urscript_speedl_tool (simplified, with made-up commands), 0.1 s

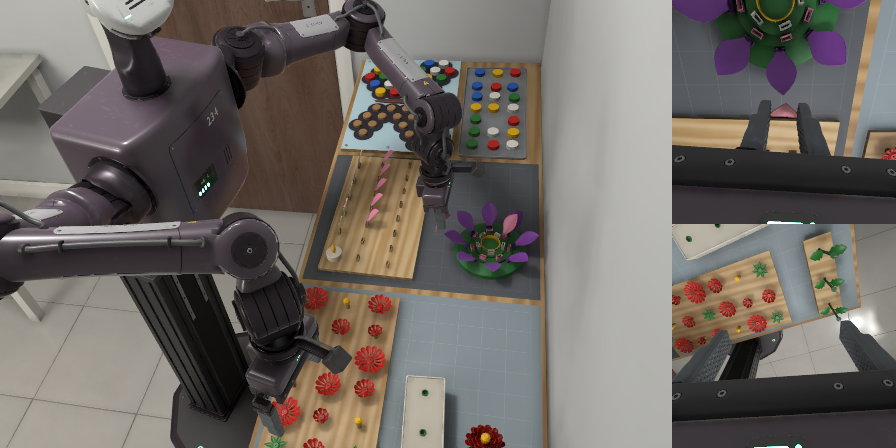R -147 813 444, 0 100 0, -40 0 -91, 110. L 122 1076 992, 10 99 -4, -28 -1 -96, 26. Base. Camera 1191, -8 73 68, 99 11 0

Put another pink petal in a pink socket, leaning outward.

right: speedl(in_tool([0.000, 0.000, 0.000, 0.00, 0.00, 0.00]), a=5)
right: rq_move(0)
left: speedl(in_tool([0.280, -0.028, 0.034, -0.01, 0.05, 0.08]), a=5)
left: rq_move(204)
set_base([0.000, 0.000, 0.00])
